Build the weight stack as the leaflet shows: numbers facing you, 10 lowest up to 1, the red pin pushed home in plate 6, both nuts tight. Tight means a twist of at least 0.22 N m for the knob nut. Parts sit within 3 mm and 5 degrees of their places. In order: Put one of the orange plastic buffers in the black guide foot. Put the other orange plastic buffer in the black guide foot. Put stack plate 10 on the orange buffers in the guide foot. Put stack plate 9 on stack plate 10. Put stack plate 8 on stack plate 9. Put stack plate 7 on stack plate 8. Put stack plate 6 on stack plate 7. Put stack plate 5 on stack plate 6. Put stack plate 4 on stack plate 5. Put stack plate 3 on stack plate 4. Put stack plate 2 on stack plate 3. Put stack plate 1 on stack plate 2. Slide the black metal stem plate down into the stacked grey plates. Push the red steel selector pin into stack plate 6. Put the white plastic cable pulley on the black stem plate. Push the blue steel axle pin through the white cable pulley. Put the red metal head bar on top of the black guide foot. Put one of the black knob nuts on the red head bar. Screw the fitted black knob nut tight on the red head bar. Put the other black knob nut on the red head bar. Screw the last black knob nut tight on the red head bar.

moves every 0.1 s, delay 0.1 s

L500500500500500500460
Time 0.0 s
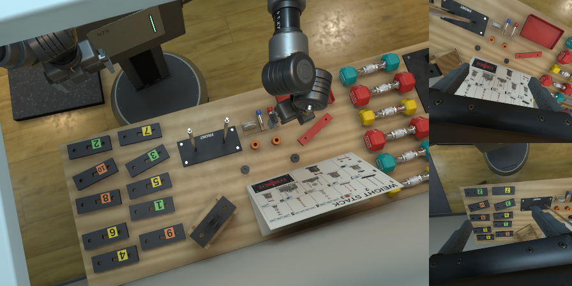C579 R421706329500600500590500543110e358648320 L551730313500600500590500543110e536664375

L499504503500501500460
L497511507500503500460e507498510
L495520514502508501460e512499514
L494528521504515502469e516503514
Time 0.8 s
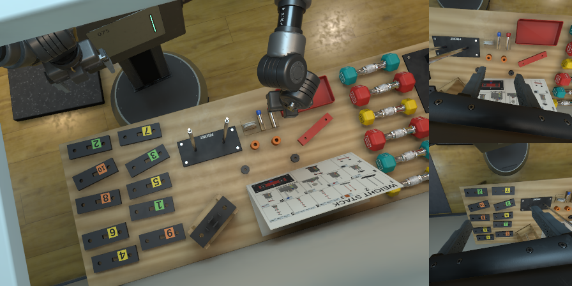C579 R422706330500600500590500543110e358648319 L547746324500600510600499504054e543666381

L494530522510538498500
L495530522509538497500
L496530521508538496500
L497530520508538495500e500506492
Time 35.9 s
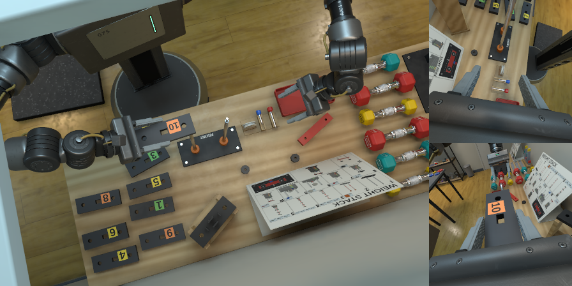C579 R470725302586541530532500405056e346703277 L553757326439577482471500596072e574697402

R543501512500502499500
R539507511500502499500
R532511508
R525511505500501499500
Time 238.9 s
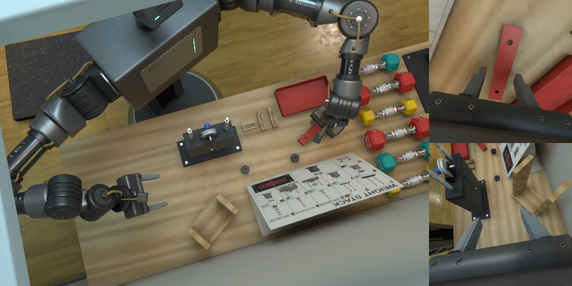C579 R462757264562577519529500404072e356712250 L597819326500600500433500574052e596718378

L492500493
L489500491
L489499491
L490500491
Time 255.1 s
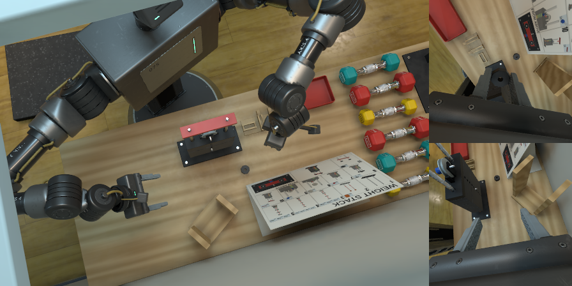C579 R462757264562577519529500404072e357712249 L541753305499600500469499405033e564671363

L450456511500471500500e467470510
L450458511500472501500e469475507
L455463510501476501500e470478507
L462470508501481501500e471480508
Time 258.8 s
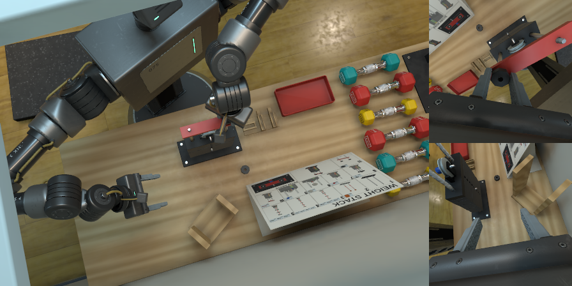C579 R461757264562577519529500404072e356712250 L508736313500600501418500557033e537649372

L502501500500556500500
L502501500500555500500
L502501500500555500500
L502501500500555500500e496498502
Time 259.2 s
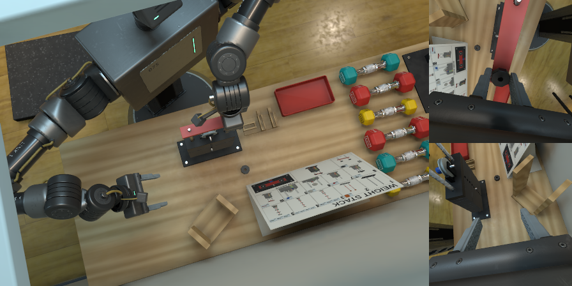C579 R461757264562577519529500404072e357712249 L508736313500600500483500599033e532647374

L502501500500556500500
L502501500500556500500
L502501499500552500510
L502501499500534500508
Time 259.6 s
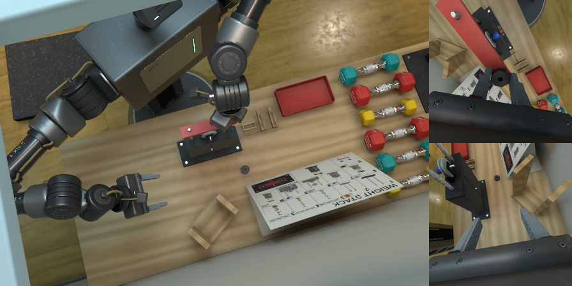C579 R461757264562577519529500404072e357712249 L508736313500600500558500582033e530645375

hold
hold
L500500501500496500500
L500500501500478500500
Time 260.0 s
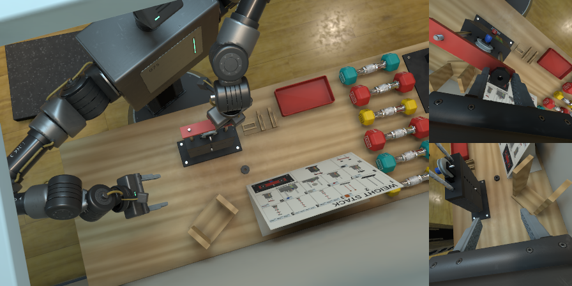C579 R462757264562577519529500404072e357712249 L509737312500600500579500561041e529645376

L500500500500458500500
L500500500500447500500
L501500500500445500500
L500500500500445500500e507504496
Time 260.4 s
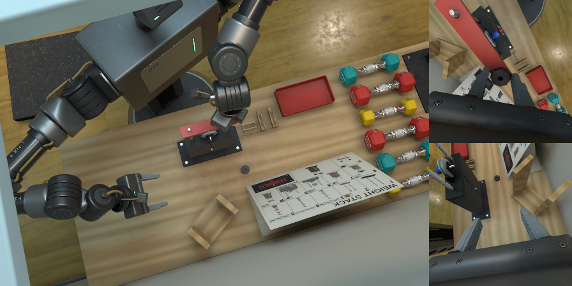C579 R462757264562577519529500404072e357712249 L509737313500600500541500591041e532646374

L499499500500444500500
L499500501500445500500
L500500501500446500500
L501500501500445500500
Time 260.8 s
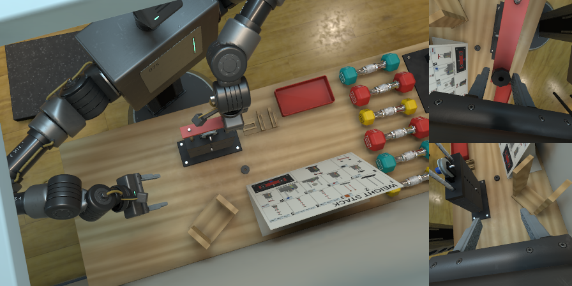C579 R461757264562577519529500404072e356712250 L508736313500600500465500594041e536648372

L501500500500445500500
L500500500500444500500e507505494
L499500500500445500500
L500500500500445500500
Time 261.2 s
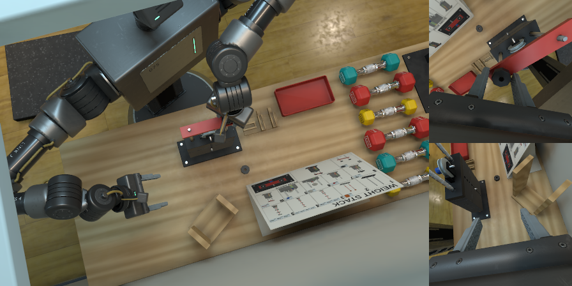C579 R462757264562577519529500404072e356712250 L509737313500600500409500542041e540651370

L500500500500445500500
L501500500501445500500e506506495
L500500500500445500500
L499500500500445500500
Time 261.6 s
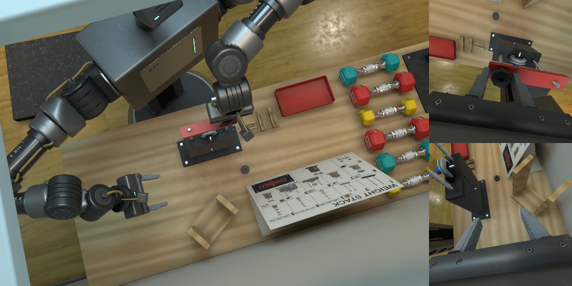C579 R462757264562577519529500404072e356712249 L509737313499600500406500465041e543654368

L500500501500445500500
L501500500500444500500e506506495
L500500500500446500500
L500500500500445500500
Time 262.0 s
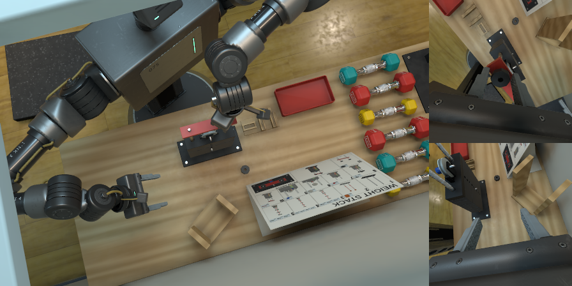C579 R462757264562577519529500404072e356712250 L509737313499600500458499409041e547657365

L499500500500445500500
L500500500500445500500e503505495
L500500501501444500500e498498501
L500500501500445500500e498498502
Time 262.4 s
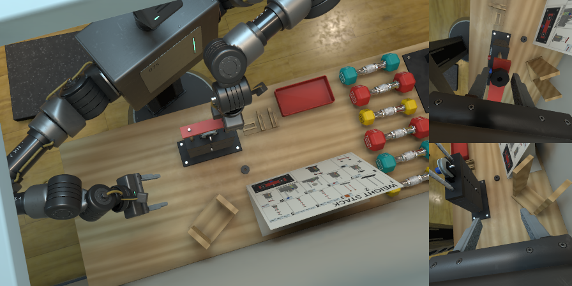C579 R462757264562577519529500404072e356712250 L509737312500600499535499406041e549659363

L500500501500445500500
L500500500500445500500e500501499
L501500500500449500500e498497502
L500500500500466500500
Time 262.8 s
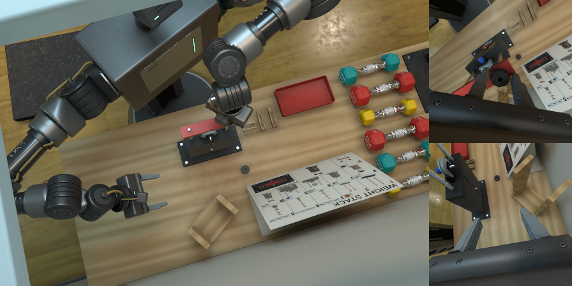C579 R462757264562577519529500404072e356712250 L509737313500600499591500458041e548659363

hold
hold
L501500500500500500460
hold
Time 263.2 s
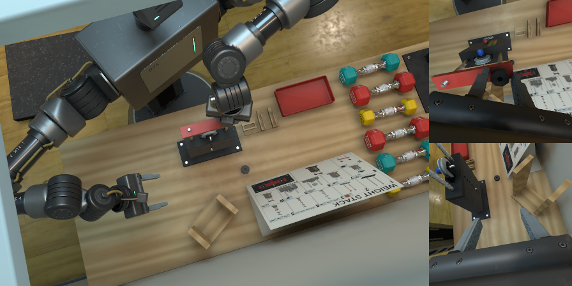C579 R462757264562577519529500404072e357712249 L509737313500600500599499487041e548659363

hold
hold
hold
hold
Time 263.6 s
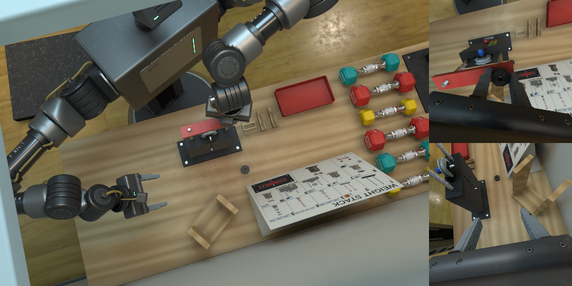C579 R461757264562577519529500404072e356712250 L508737313500600500599500487033e548659363

L501500500500522500500
L501500500500544500500e496493507
L501500500500554500500
L502500500500555500500
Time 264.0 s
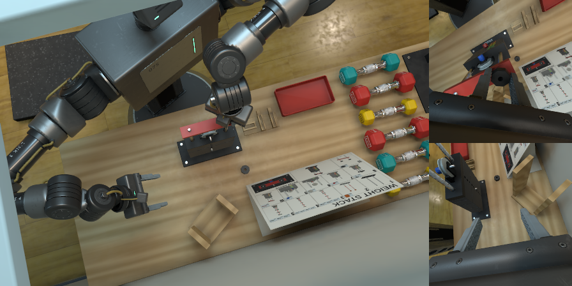C579 R461757264562577519529500404072e356712249 L508737313500600499587500451033e547658364

L502500500500556500500e494493507
L502500500500556500500
L502500500500556500500
L502500500500557500500
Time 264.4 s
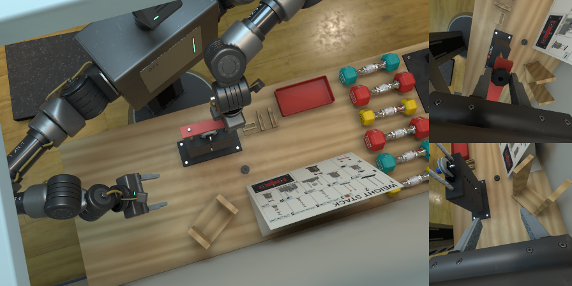C579 R461757264562577519529500404072e356712250 L508737313500600500526500404033e545655367

L502500500500555500500e492492507
L502500500500555500500
L502500500500556500500
L502500500500557500500
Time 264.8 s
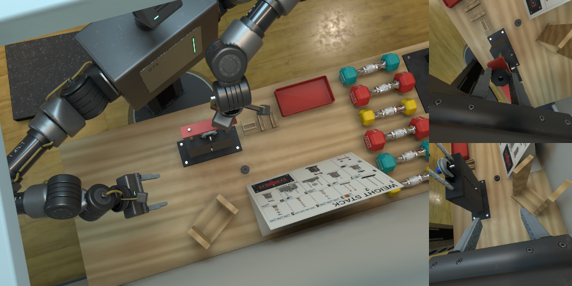C579 R461757264562577518529500404072e357712249 L508737313499600500451500413033e542653369

L502500499500556500500e488492507
L502500499500556500500
L502500499499555500500
L502500499499556500500
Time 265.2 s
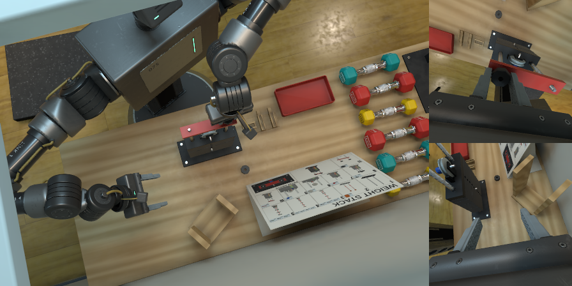C579 R461757264562577519529500404072e357712249 L508737313499600501404499473033e538650371

L502500499500556500500
L501500499499556500500e487493506
L501500499499556500500
L501500499500555500500
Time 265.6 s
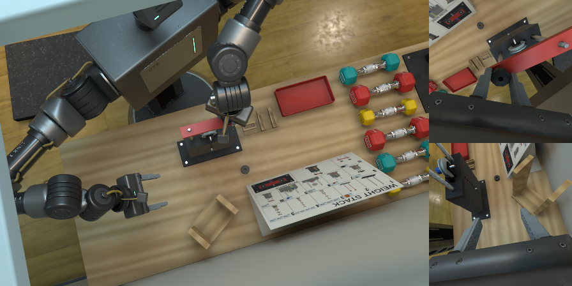C579 R462757264562577519529500404072e357712249 L508737313500600501413500549033e534648373

L501500499500556500500e496498502
L501500499500556500500
L501500499500556500500e500500500
L501500500500555500500
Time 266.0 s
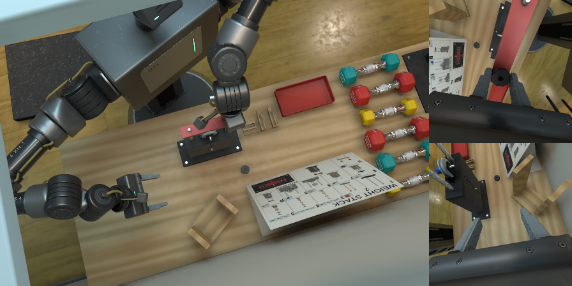C579 R462757264562577519529500404072e357712249 L509737313501600501474499597033e531646374

L501500500500555500500e500499501
L501500500500555500500e502501500
L501500500500555500500
L501500500500552500510
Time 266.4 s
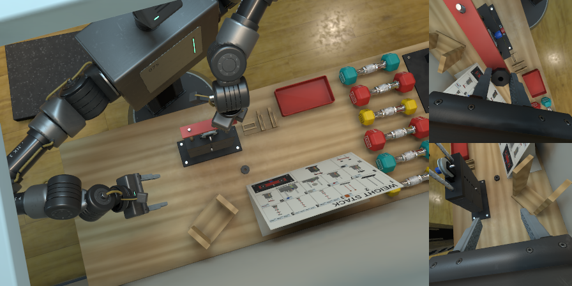C579 R461757264562577519529500404072e356712250 L509737313501600500550500587033e531646374

L501500500500533500508
L500500500500514500500
hold
L500500500500496500500
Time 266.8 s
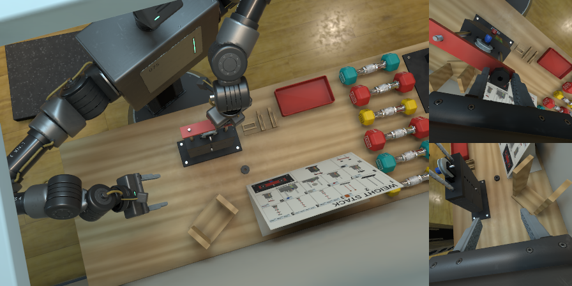C579 R462757264562577519529500404072e356712250 L509737313501600500580500560041e530646375

L500500501500478500500
L500499501500458500500
L501500500500447500500
L500500500500445500500
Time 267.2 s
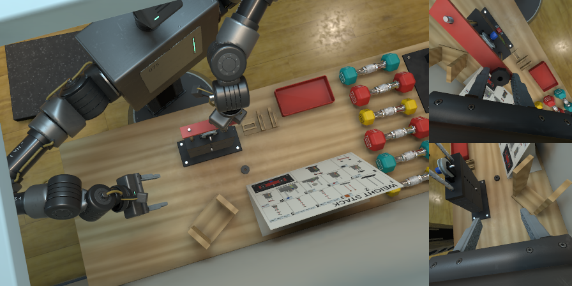C579 R462757264562577519529500404072e357712249 L509737313501600500551500586041e532646374

L500500500500444500500e509504495
L500500500500444500500
L500500501500445500500
L500500501500445500500
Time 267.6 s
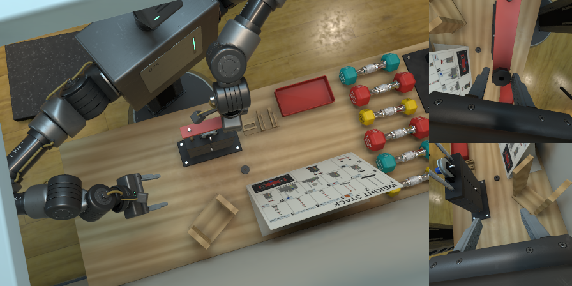C579 R462757264562577518529500404072e357712249 L509737313501600501474499597041e536648372

L500500500500445500500
L500500500500445500500e508505496
L500500500500445500500
L500500500500445500500
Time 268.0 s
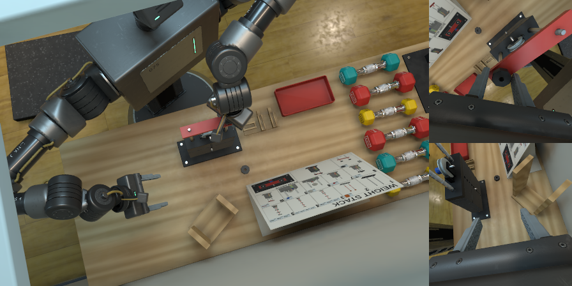C579 R462757264562577519529500404072e356712249 L509737313500600501414499550041e540651370

L500500500500445500500
L500500500500445500500
L500500500500444499500e505505496
L500500500500445499500
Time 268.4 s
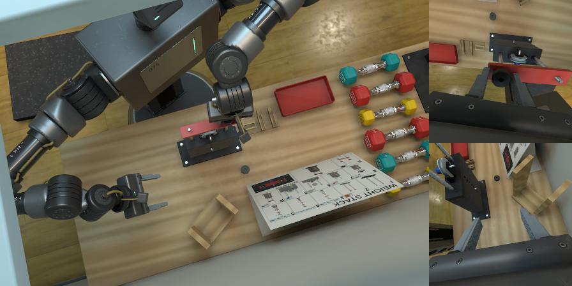C579 R462757264562577519529500404072e356712249 L509737313499600500403499474041e544654367

L499500501500446500500
L500500501500445500500
L501500500500444500500e505506495
L501500500500444500500
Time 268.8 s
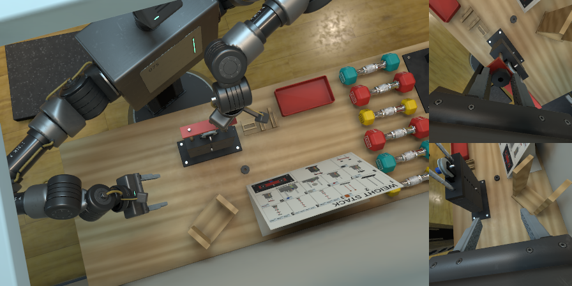C579 R462757264562577519529500404072e356712250 L509737313500600500449500414041e547657365

L500500500500444500500
L499500500500444500500e504506495
L500500500500445500500e498498501
L500500501500445500500
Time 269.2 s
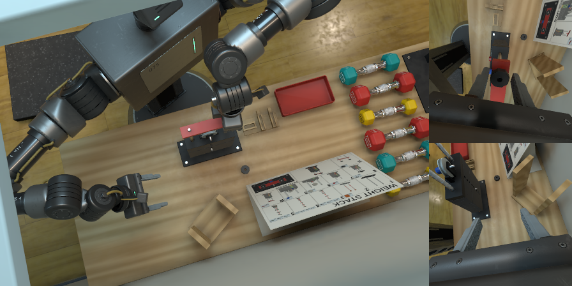C579 R462757264562577519529500404072e356712250 L509737312500600499526499403041e549660363

L500500501500446500500e501501498
L500500500500446500500e500500500
L500500500500445500500e498498502
L500500500500448500500
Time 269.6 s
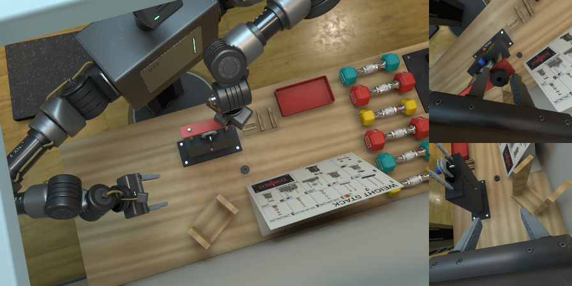C579 R462757264562577519529500404072e357712249 L509737312500600499586499449041e548659363

L500500501500467500500
L500500500500486501500
hold
L500500500500500500460
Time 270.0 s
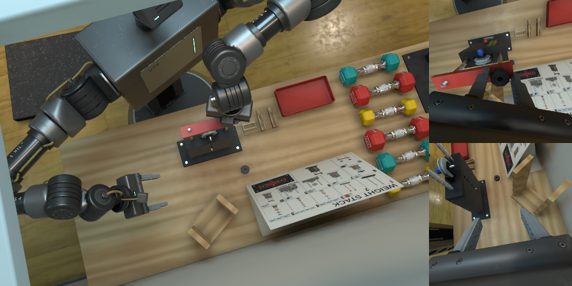C579 R462757264562577519529500404072e356712250 L509737313500600499599500487041e549660362

hold
hold
hold
hold
hold
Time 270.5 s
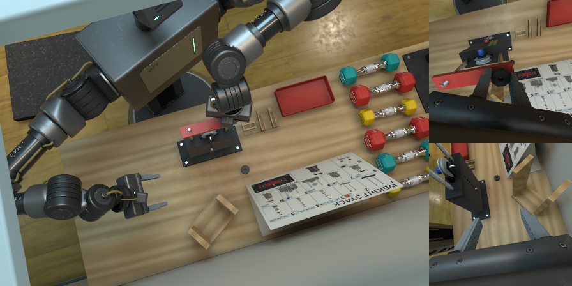C579 R462757264562577519529500404072e356712250 L508737313500600499599500487033e549660362

L501500500500522500500e497495504
L501500500500544500500
L501500500500555500500
L502500500500556500500e494493507
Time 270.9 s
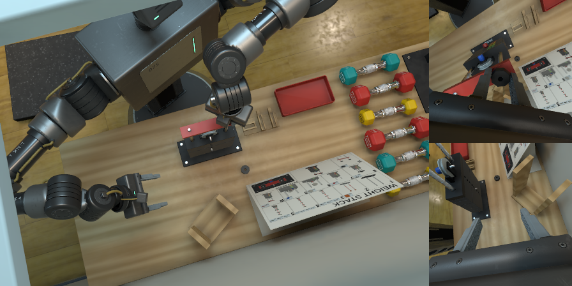C579 R461757264562577518529500404072e357712249 L508737313500600499587500451033e548659363

L502500500500556500500
L502500500500556500500
L502500500500556500500
L502500500500555500500e492492507
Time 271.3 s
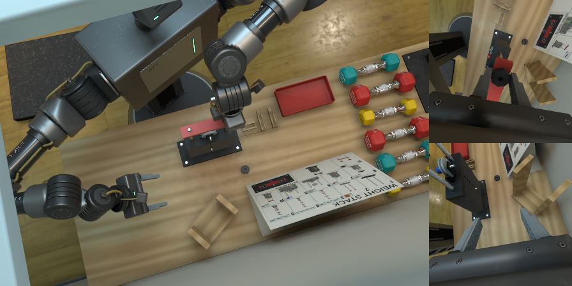C579 R461757264562577519529500404072e356712250 L508737313499600500526500403033e546656366

L502500500500555500500
L502500500500556500500
L502500500500556500500
L502500500500555500500e490492506
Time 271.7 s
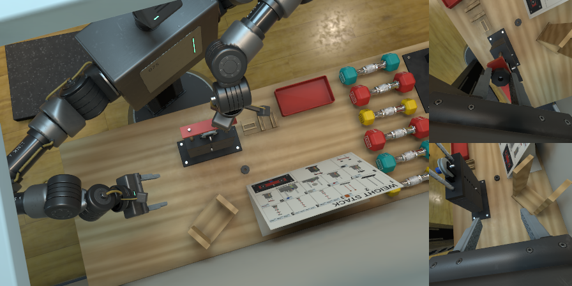C579 R461757264562577519529500404072e356712250 L508737313499600500450500413033e543654368

L502500499500556500500
L502500499499555500500
L502500499499556500500
L502500499500555500500e489492506
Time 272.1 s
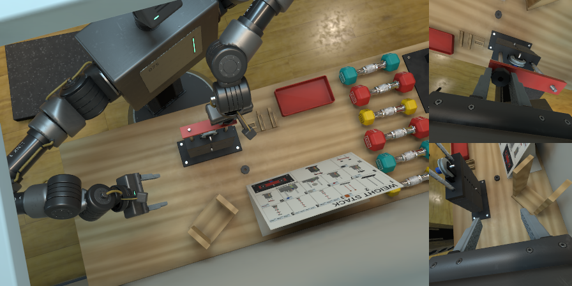C579 R461757264562577518529500404072e357712249 L508737313499600501404500474033e540651370

L502500499500556500500
L501500499499555500500
L501500499500555500500
L501500499500555500500e488494506
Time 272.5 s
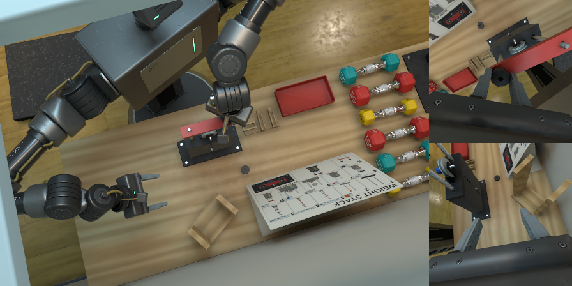C579 R461757264562577518529500404072e357712249 L508737313500600501413500549033e535648372

L501500499500556500500
L501500499500556500500e495498503
L501500499500556500500
L501500500500555500500e501500500
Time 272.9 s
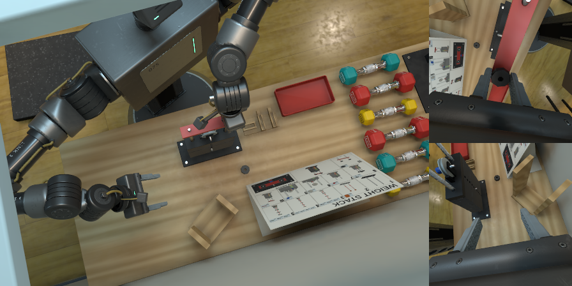C579 R461757264562577519529500404072e357712249 L509737313501600501474500597033e532646374

L501500500500555500500
L501500500500556500500
L501500500500555500500
L501500500500552500510
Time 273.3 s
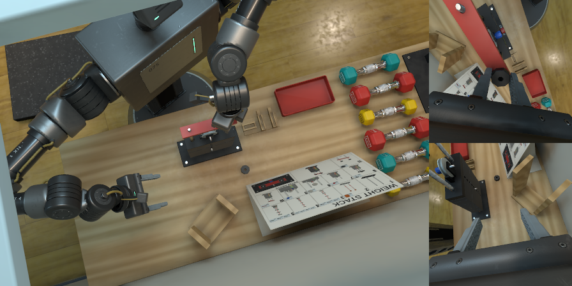C579 R461757264562577519529500404072e357712249 L508737313501600500550500587033e531646374

L501500500500533500508
hold
hold
L500500500500497500500
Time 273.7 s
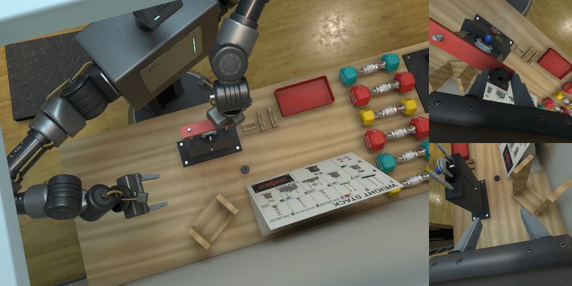C579 R462757264562577519529500404072e357712249 L509737313501600500579500561041e528645375

L500500500500479500500
L500500500500458500500
L500500501500447500500
L500499501500444500500
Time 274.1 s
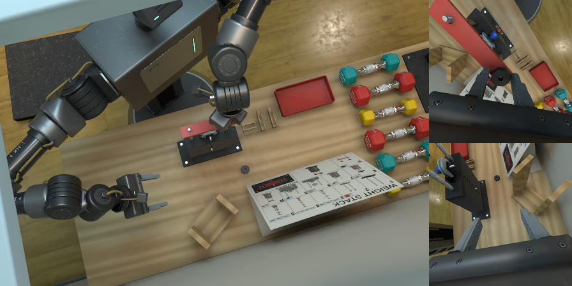C579 R461757264562577519529500404072e357712249 L509737313501600500550500586041e530646375

L500500500500445500500
L500500500500444500500e509505496
L500500500500445500500
L500499501500446500500
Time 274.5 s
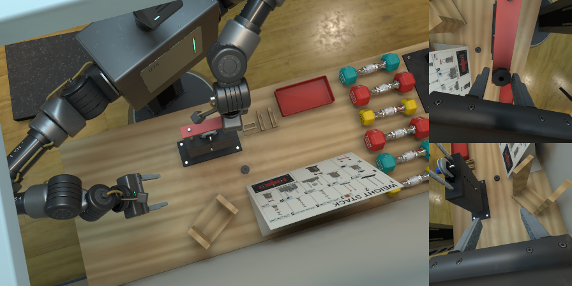C579 R462757264562577519529500404072e356712250 L509737313500600501474500597041e535648372

L500500501500445500500
L500500500500445500500
L500500500500445500500e507505495
L500500500500444500500
